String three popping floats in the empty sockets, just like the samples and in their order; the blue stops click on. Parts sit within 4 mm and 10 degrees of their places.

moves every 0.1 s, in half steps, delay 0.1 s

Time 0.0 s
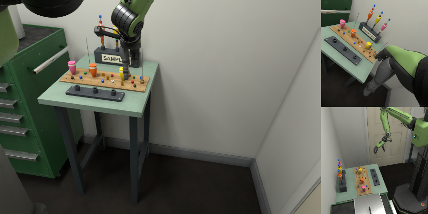C535 R475585428500600500499500600096t515488623i521606624m504606625r487607622e509471400

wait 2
Ri501500500r500489501
Ri502500500m501500500r500458494
Rm502500500r502436467
Rm502500500r503449447
Ri501500500r502477457
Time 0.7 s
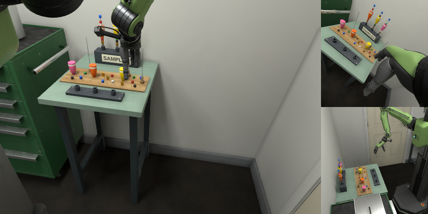C535 R475585428500600500499500600096t515488623i523605624m505606625r488563614e509471400

Rr501496478
Rr500499493
Rr500500495
R500494500e500494500
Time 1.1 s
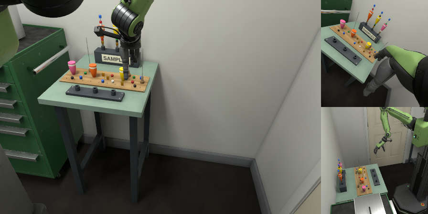C535 R475585428500600500499500600096t515488623i524605624m506606625r490539569e509471400

R500480500e500480500
R500464500e502464499
R500454500e502456496
R499452498e503454498
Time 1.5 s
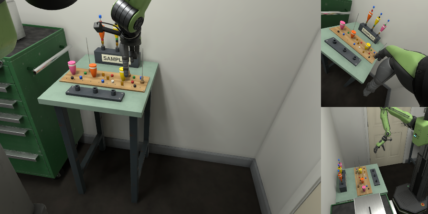C535 R475580428500600500499500600096t515488623i524605624m506606625r490540567e509465400

R500460500e498460501
R500478500e498476501
hold
hold
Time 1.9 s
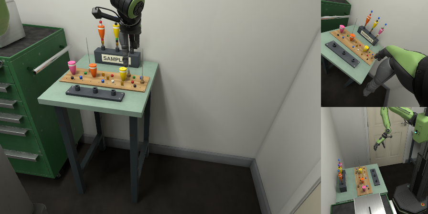C535 R475573428500600500499500600096t515488623i524605624m506606625r490540566e509460400

hold
hold
R526508485502500499500t500505501i500492501m500495500
R553518472506502498500t500512501i500485501m500488500
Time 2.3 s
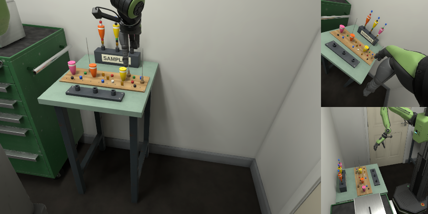C535 R476573427500600500499500600096t515488623i524605624m506606625r490540566e514462397

R563528458506502498500i500486501m500488500
R558532450506502498500t500513500i500489500m500488500
R543538450506502498500t500513500i500489500m500488500
R527542446505504497500t500514500i500489500m500488500
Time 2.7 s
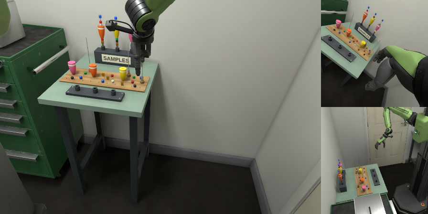C535 R488579419501600505501495600072t515503624i524588626m506591625r490540566e538484367

R517546443504504495500t500513500i500489500m500488500
R508550440502504496500t500511500i500488500m500488500
R495554438501504497500t500510500i500487500m500488500
R482554440498502497500t500509500i500494500m500488500
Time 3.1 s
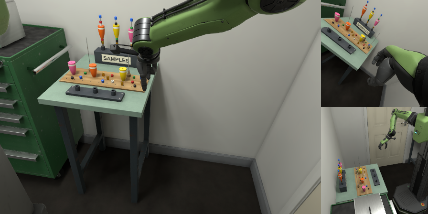C535 R492589407504600507503493600041t515518624i524573626m506576625r490540566e539513333

R465552444498502497500t500509500i500494500m500495500
R454552449496502498500t500503500m500495500
R442550452494502499500t500503500
R431546457494500502500t500504499i500497499m500496499r500500499
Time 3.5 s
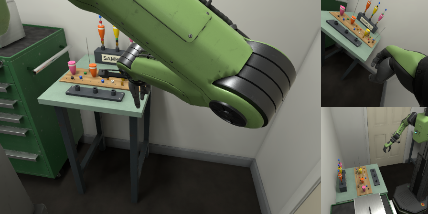C535 R484601396505600505505494600025t515526624i524565626m506567626r490540566e517542305

R418538463493498504500t500501500i500500499m500499500
R411532470493496504500t500501500i500501500
R411524477493496504500
R419514486494496506500
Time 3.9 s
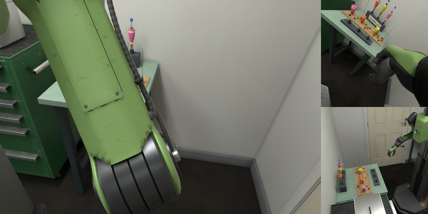C535 R467608389503600501504499600022t515528624i524565625m506565625r490540566e481558292

R438508490496496505500
R468504495
R489502498
hold
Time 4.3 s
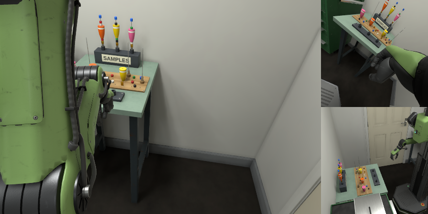C535 R457610387501600499501501600022t515528624i524566626m506565625r490540566e466561290

hold
B500500499
B500500495
B500500487
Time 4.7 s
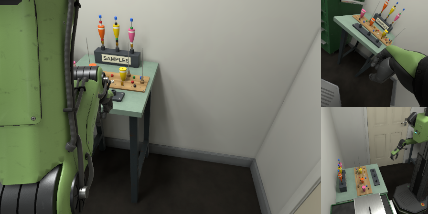C535 R457610387500600498502501600022t515528624i524566626m506565625r490540566e465561290

B500500478
B500500471
B500500464
B500500457
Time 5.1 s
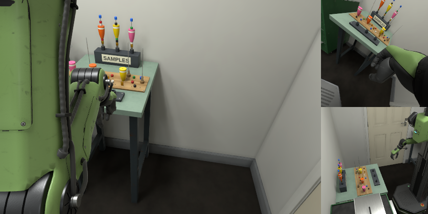C535 R461610384500600498508502600022t515528624i524566626m506565625r490540566e462561286

R502500499 B500500450
B500500444
B500500438
B500500433
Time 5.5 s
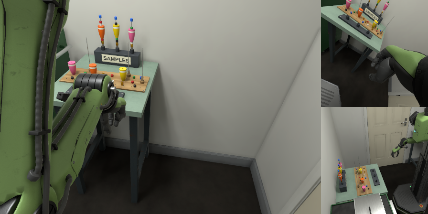C535 R470610376500600498523502597022t515528624i524566626m506565625r490540566e456561279

B500500428
B500500424
B500500421
B500500419
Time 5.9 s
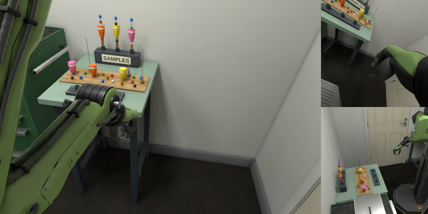C535 R480610363500600499544501590022t515528624i524566626m506565625r490540566e445561271

B500500416
B500500415
B500500414
B500500414
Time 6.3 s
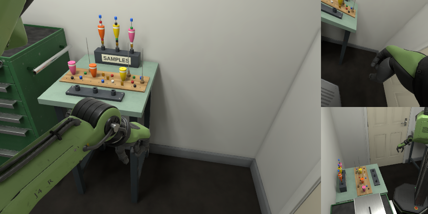C535 R486610348499600499562501578022t515528624i524566626m506565625r490540566e434561266

B500500414
B500500417
B500500419
B500500422
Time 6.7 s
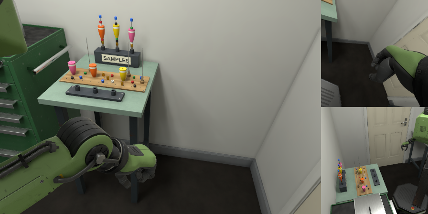C535 R490610327499600499582501558022t515528624i524566626m506565625r490540566e415561263

B500500425
B500500430
B500500434
B500500440
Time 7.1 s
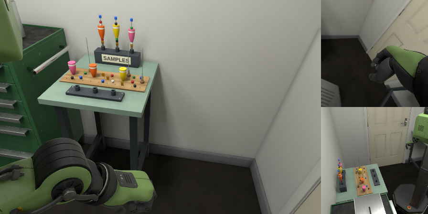C535 R489610311499600499592501539022t515528624i524566626m506565625r490540566e402561265

B500500446
B500500452
B500500459
B500500466
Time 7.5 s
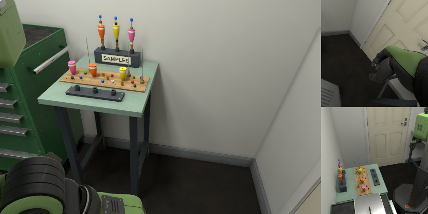C535 R486610299499600499597501524022t515528624i524566626m506565625r490540566e394561267

B500500474
B500500481
R501500502 B500500489
B501500496
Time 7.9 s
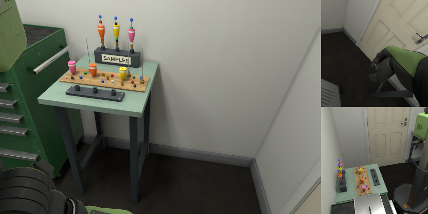C535 R484610294499600499599501517022t515528624i524566626m506565625r490540566e390561268

B507500500
B517500501
B529500500
B539500500
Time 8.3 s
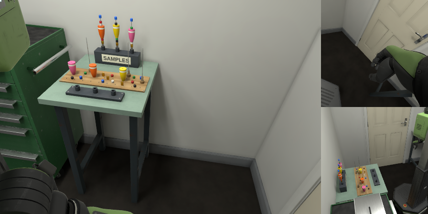C535 R488610295499600500599501517022t515528624i524566626m506565625r490540566e397561270

B548500500
B556500500
B562500499
R501500502 B566500499
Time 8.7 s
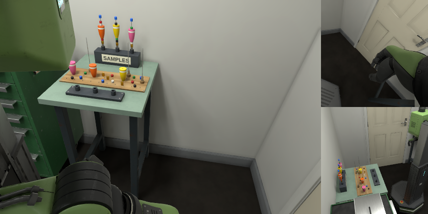C535 R509610299499600499599501517022t515528624i524566626m506565625r490540566e419561274

B568500499
B569500499
B567500499
B563500500
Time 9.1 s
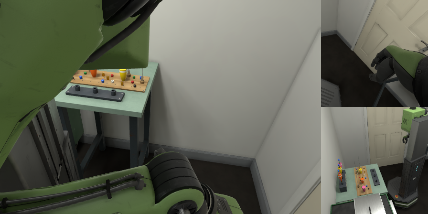C535 R538610305499600499599502516022t515528624i524566626m506565625r490540566e448561280

B559500500
B552500500
B544500500
B534500500
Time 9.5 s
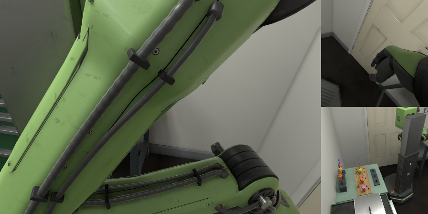C535 R562610309498600499599502516022t515528624i524566626m506565625r490540566e470561284

B524500500
B513500499
B505500501
B504500507
